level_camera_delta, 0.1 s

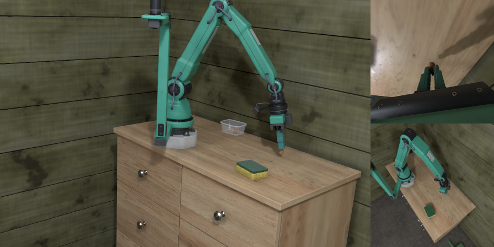R 375 501 1546, 18 98 -7, 34 0 94, 10. Camera 553, 1 27 96, 100 -5 0

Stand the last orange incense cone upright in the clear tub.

R482474545500489500498
